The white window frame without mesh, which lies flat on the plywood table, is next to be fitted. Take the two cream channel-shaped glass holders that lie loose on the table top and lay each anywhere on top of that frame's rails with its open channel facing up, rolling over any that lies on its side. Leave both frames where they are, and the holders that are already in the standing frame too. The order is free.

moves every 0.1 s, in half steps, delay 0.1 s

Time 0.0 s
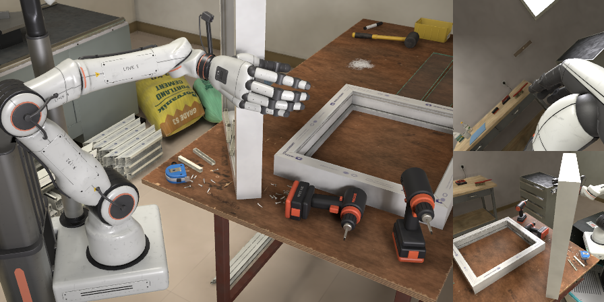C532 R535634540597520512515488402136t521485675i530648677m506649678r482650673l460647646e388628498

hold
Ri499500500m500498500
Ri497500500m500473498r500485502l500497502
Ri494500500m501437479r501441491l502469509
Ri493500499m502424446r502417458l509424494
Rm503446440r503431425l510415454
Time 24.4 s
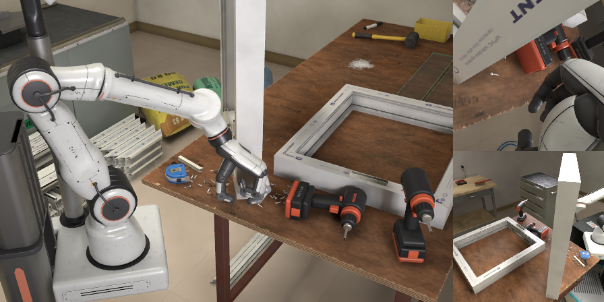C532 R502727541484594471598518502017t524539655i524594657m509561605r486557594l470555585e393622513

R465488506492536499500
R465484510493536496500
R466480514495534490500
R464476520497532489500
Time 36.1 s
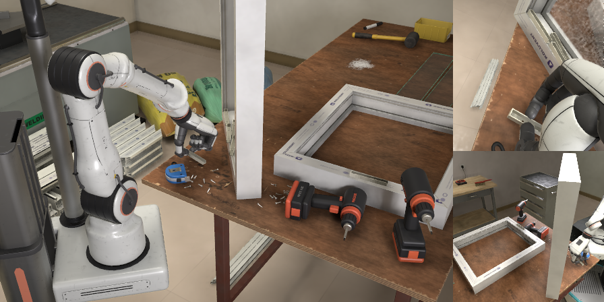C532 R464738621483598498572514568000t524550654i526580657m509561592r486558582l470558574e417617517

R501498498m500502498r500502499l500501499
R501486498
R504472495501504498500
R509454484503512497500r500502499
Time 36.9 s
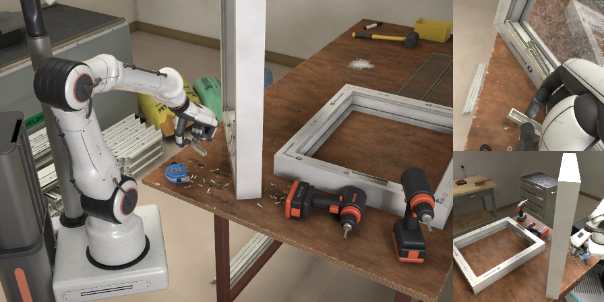C532 R468726617487599505581508558001t524550654i526580657m509564589r486561579l469560572e411620505

R519440447507534490500
R512446441503534490500
R508452435501536492500
R505458430500536494500
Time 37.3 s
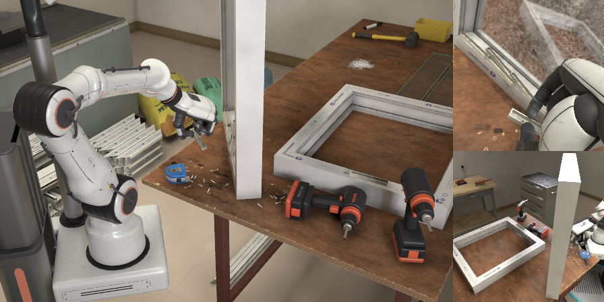C532 R472712606497599514594498535001t524550654i526580657m509564589r486561579l469560572e405626489

R504468428495536496500
R502478427490536499500
R502488427487536500500
R505498426484534503500
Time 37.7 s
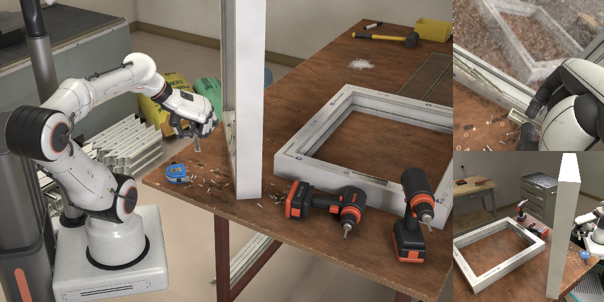C532 R473705591504599513600495508001t524550654i526580657m509564589r486561579l469560572e405633478

R508506429482534505500
R512514430477532505500
R515520431475530505500
R519526433473528506500
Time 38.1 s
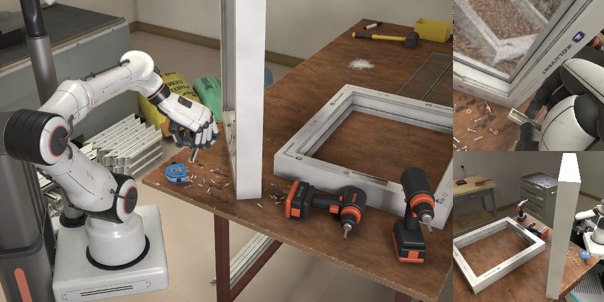C532 R474705574503600501599497483001t524550654i526580657m509564589r486561579l469560572e404633477

R524532432472526510500
R532538432469520513500
R539542431470514516500
R548544435474502517500
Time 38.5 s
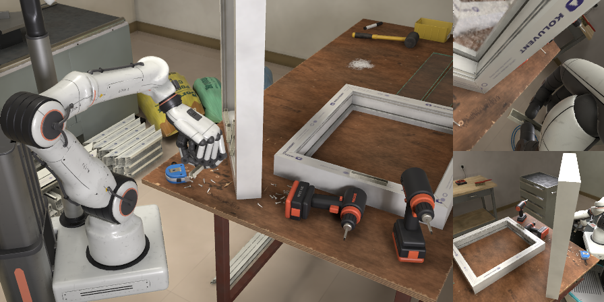C532 R479712558494598482594499466001t524550654i526580657m509564589r486561579l469560572e400628488

R555542440479490519500
R559538447486480519500
R561534454493474515500
R560526464501468509500
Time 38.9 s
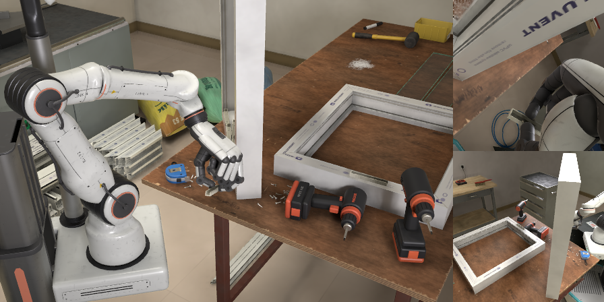C532 R489721545480593468595510470001t524550654i526580657m509564589r486561579l469560572e398623503

R560520471505464506500
R558514476506462502500
R556508482509464499500
R554500488511464493500
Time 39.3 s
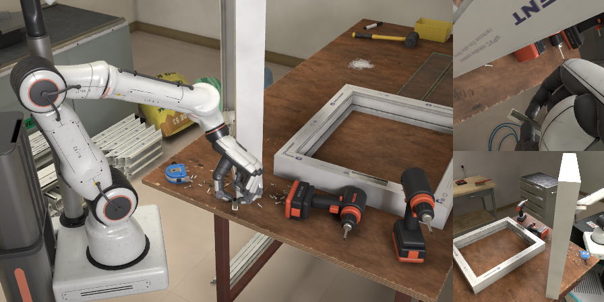C532 R501726538481592465598519495001t524550654i526580657m509564589r486561579l469560572e396621512

R556494490511464491500
R556488495512464489500
R557482499512466487500
R555476505513470485500
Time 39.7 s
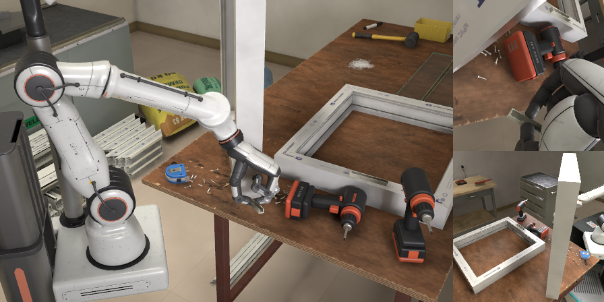C532 R514725537492595469596515523001t524550654i526580657m509564589r486561579l469560572e395621518

R556472509513474485500
R558468514513476485500
R561464519512476487500
R564464522514476490500
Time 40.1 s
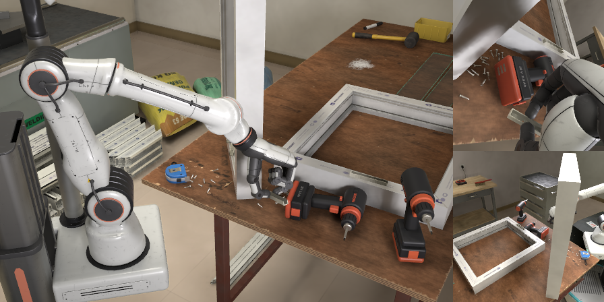C532 R527719540507597478590504543001t524550654i526580657m509564589r486561579l469560572e399620523

R569464526514478490500
R581464528515476492500
R587470530514474494500
R591480531513474498500
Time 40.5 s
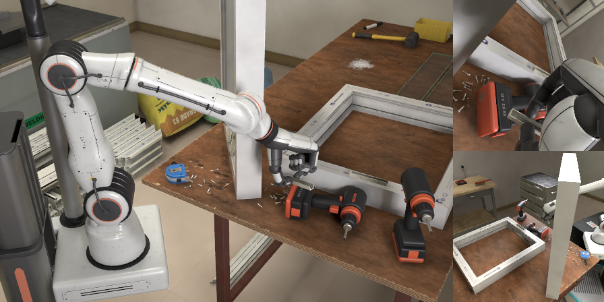C532 R542712546515598489581494558001t524550654i526580657m509564589r486561579l469560572e411617525

R588490532512474502500
R582500541510472507500
R567510553508474513500
R548514572507476517500
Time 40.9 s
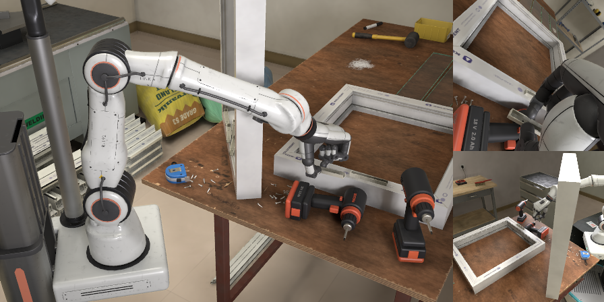C532 R561709554513599500568491573001t524550654i526580657m509564589r486561579l469560572e435618526

R529516587504478520500
R509516597500482521500
R494518599496486520500
R487524588495490517500
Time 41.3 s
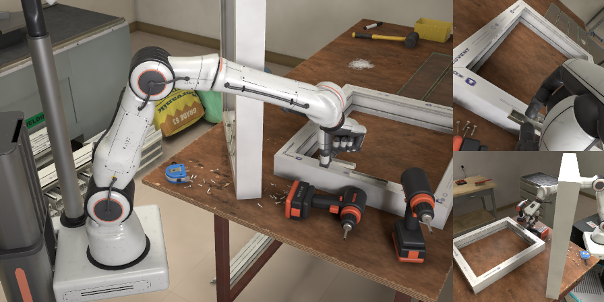C532 R568713572497600502555500583001t524550654i526580657m509564589r486561579l469560572e456624529

R486534565494494513500
R490536532
R495530509
R498516499503500499500
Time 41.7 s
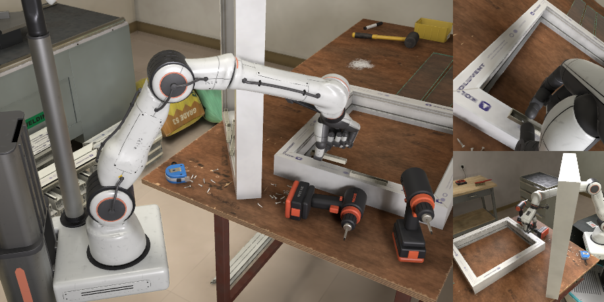C532 R565720587486599497550510586001t524550654i526580657m509564589r486561579l469560572e464628535

hold
hold
hold
hold
hold
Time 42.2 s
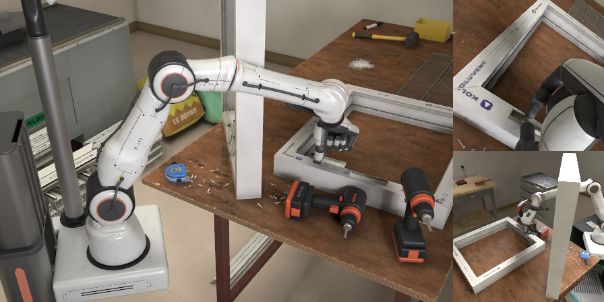C532 R565722587487599498550509586001t524550654i526580657m509564589r486561579l469560572e464629535

R497498497
hold
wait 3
R497502497
R495506494
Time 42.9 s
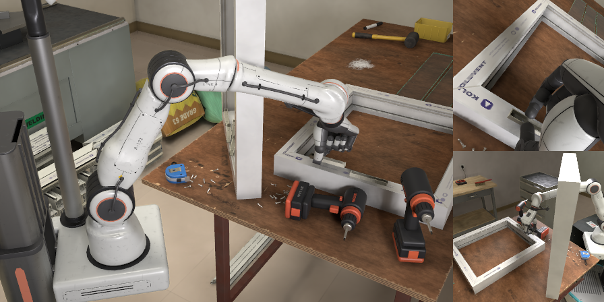C532 R565722587487599498550509586001t524550654i526580657m509564589r486561579l469560572e464628535

R497506497
R499506497
R497508497
R497508497
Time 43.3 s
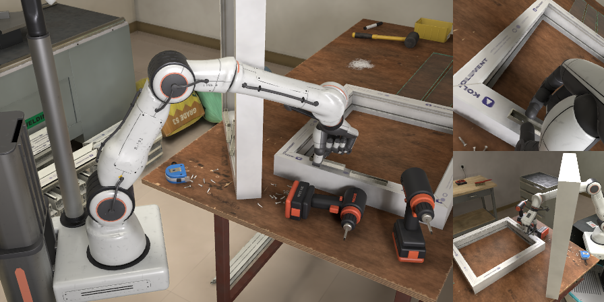C532 R565724586487599498550509586001t524550654i526580657m509564589r486561579l469560572e464628535

R498506499
R498508499
R498508499
R499508497
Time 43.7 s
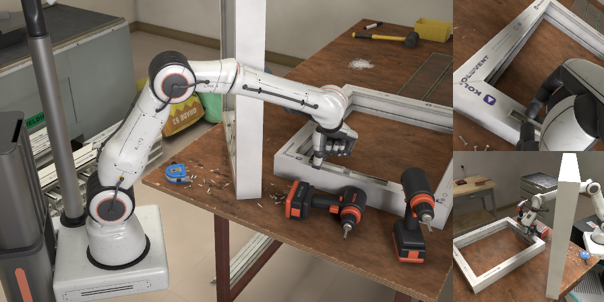C532 R565726586487599498550509586001t524550654i526580657m509564589r486561579l469560572e465629535

R499508497
R498498499
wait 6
Rt500502500i501497499
Rt500499500i500501500
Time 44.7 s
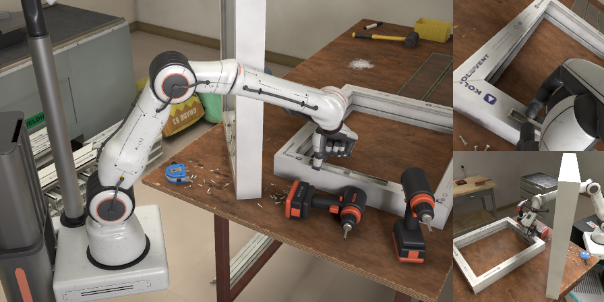C532 R565727586487599498550509586001t524550654i526580656m509564589r486561579l469560572e465629535

hold
Rt500498500i499502500
Rt500498500i500502500
Rt500496500i500503500
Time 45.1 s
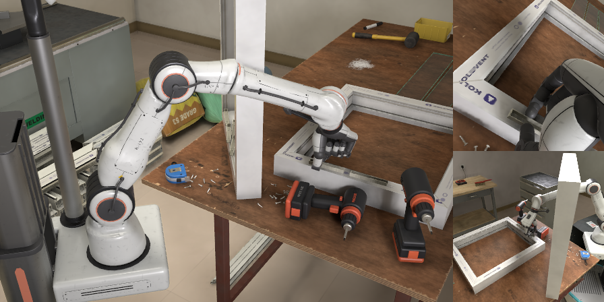C532 R565727586487599498550509586003t524549654i526581657m509564589r486561579l469560572e465629535

Rt500496500i499506500m500498507r500500504l500499502
Rt500498501m500497510r500497508l501497507
Rm500498511r500498505l501498505
Rm500500509r500497508l501498507
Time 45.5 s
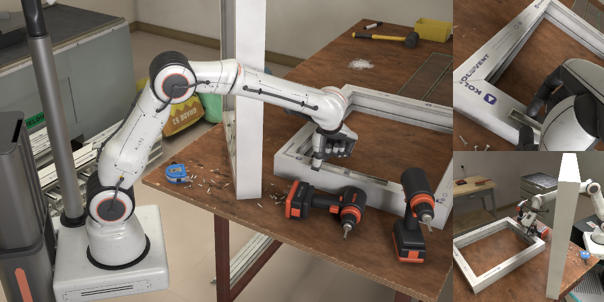C532 R565727586487599498550509586008t524545654i525587657m509562595r486560583l469558575e465629535

Rm500500503r500498507l501499506
Rm499500503
Rm499501502r500500503
Rm500501503l500500501
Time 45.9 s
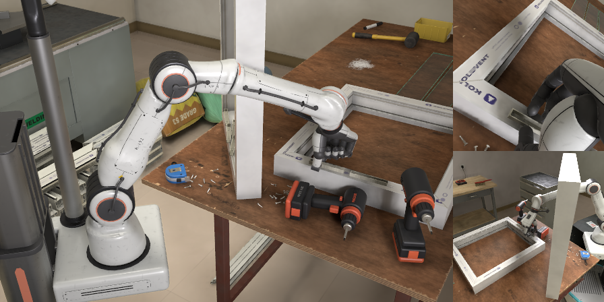C532 R565727586487599498550509586008t524545655i525588657m509561603r486557592l470556583e465629535

hold
R499492497t500495500i499506500
R499482497
R497464495503500499500i500504500
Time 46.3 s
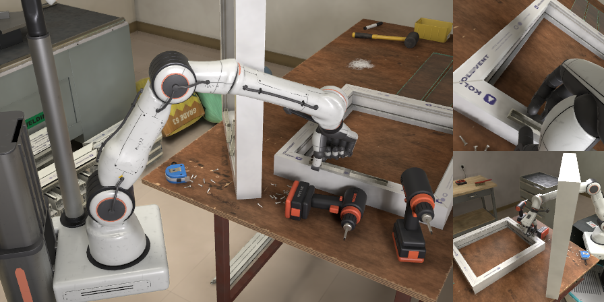C532 R565726586487599498550509586013t524542655i524592657m509562606r486557594l469556584e465629535

R498446493505500497500
R500432487511500493500
R502424480518500489500
R502428473525500487500
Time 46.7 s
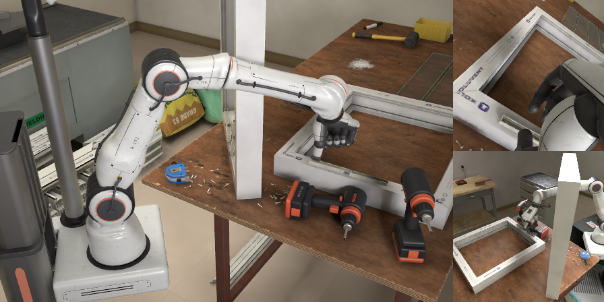C532 R565714585491600504550501586017t524540655i525594657m509562606r486557594l469556584e461626533

R503440471528500486500
R504456474525500487500
R503470478522500490500
R501480484517500493500
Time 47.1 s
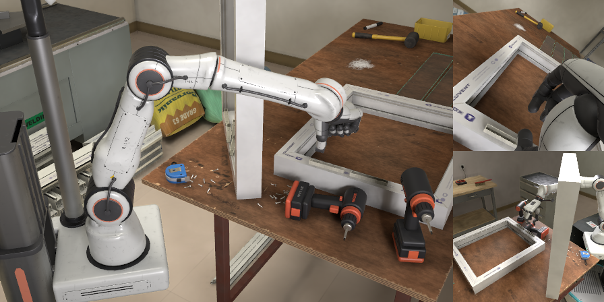C532 R567701581502597523549479584017t524540655i525594657m509562606r486557594l469556584e454623528

R502488488513500493500
R500494494
hold
R498498499
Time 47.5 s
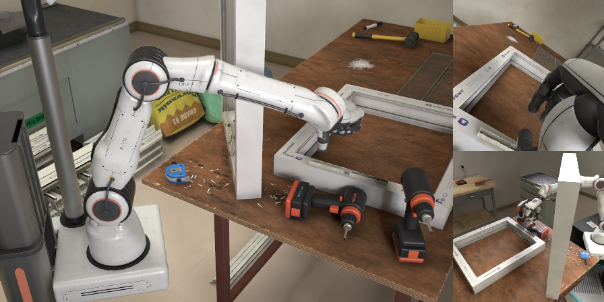C532 R567699579506595530548471582017t524540655i525594657m509562606r486557594l469556584e452622526

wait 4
R496498501
hold
hold
hold
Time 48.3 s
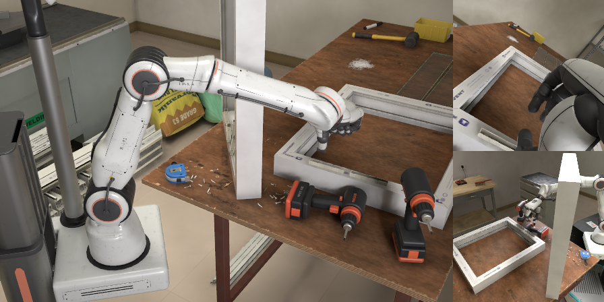C532 R567699579505595530548471583017t524540655i525594657m509562606r486557594l469556584e452622526

hold
hold
hold
hold
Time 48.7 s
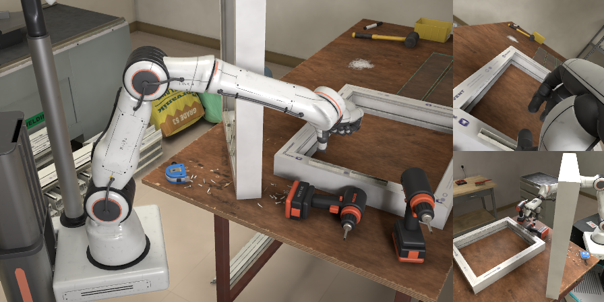C532 R567699579505595530548471583017t524540655i525594657m509562606r486557594l469556584e452622526

hold
hold
hold
hold
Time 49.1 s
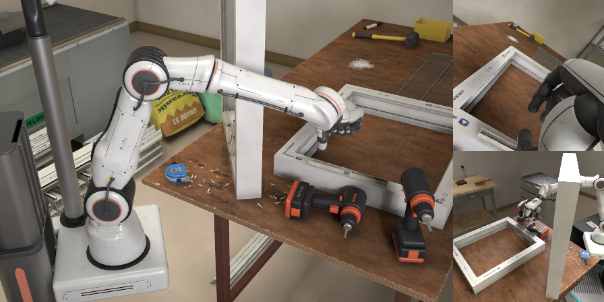C532 R567699579505595530548471583017t524540655i525594657m509562606r486557594l469556584e452622526

done
